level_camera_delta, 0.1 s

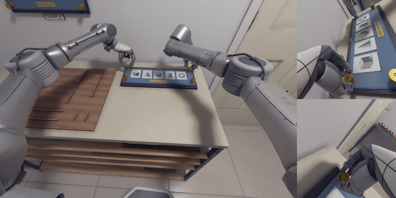R 255 458 666, 0 100 0, 98 0 22, 21, tips 16 32 134, 26 69 136, 6 70 135, -11 44 62. L -128 459 688, 1 100 0, -91 0 -40, 22, tips 15 -31 134, 26 -69 135, 6 -70 135, -11 -45 62. Base. Camera 508, 0 75 66, 100 0 0

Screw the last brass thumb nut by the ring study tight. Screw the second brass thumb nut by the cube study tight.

R500500500500500500506t500497500i500503500m500503500r500500500 L500500500500500500504t500502500i500499500m500497500r500500500 B500500500
